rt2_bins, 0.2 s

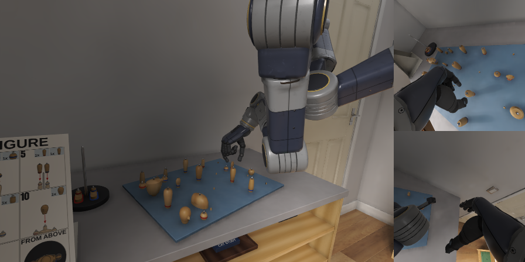R 507 -65 369, 0 0 -100, 100 0 0, 96, tips 15 -12 123, 21 106 124, 4 106 125, -13 107 122, -28 104 102. L 494 112 109, -3 -13 -99, -23 -96 14, 19, tips 15 -23 124, 16 -70 125, 6 -43 74, -10 -40 66, -22 -39 60. Base. Camera -250 414 394, 95 -20 -22, -19 -98 4

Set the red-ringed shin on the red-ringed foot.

0 128 128 128 128 128 128 0 128 128 128 128 128 128 128 128 128 128 128 128 128 128 128 128 127 112 128 128 128 204 128 128 128 128 128 128 128 128 128 128 128 128 128 128 128 128 128 128
